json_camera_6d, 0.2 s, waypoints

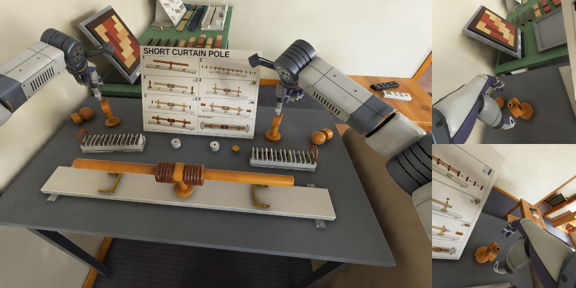R 214 -127 693, 0 69 73, 45 -65 61, 66, tips 15 6 125, 24 88 126, 6 87 125, -10 40 66, -22 39 60. L -413 -185 747, 0 69 73, 39 67 -63, 66, tips 15 -7 125, 23 -87 126, 6 -88 125, -10 -40 66, -21 -39 60. Base. Camera 559, 0 -69 -72
{"right": {"position": [0.214, -0.127, 0.693], "rotation": [-0.893, -0.328, 0.309, 0.450, -0.649, 0.613], "gripper": 0.066, "thumb": [0.015, 0.006, 0.125], "index": [0.024, 0.088, 0.126], "middle": [0.006, 0.087, 0.125], "ring": [-0.010, 0.040, 0.066], "little": [-0.022, 0.039, 0.060]}, "left": {"position": [-0.413, -0.185, 0.747], "rotation": [0.922, -0.283, 0.266, 0.388, 0.670, -0.632], "gripper": 0.066, "thumb": [0.015, -0.007, 0.125], "index": [0.023, -0.087, 0.126], "middle": [0.006, -0.088, 0.125], "ring": [-0.010, -0.040, 0.066], "little": [-0.021, -0.039, 0.060]}, "base": [0.000, 0.000, 0.000]}

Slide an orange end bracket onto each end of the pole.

{"right": {"position": [0.214, -0.123, 0.696], "rotation": [-0.897, -0.322, 0.303, 0.442, -0.653, 0.616], "gripper": 0.066, "thumb": [0.015, 0.006, 0.125], "index": [0.024, 0.087, 0.126], "middle": [0.007, 0.087, 0.125], "ring": [-0.010, 0.040, 0.066], "little": [-0.022, 0.039, 0.059]}, "left": {"position": [-0.413, -0.181, 0.751], "rotation": [0.922, -0.283, 0.266, 0.388, 0.671, -0.632], "gripper": 0.067, "thumb": [0.015, -0.006, 0.125], "index": [0.023, -0.088, 0.126], "middle": [0.006, -0.088, 0.125], "ring": [-0.010, -0.040, 0.066], "little": [-0.021, -0.039, 0.060]}, "base": [0.000, 0.000, 0.000]}
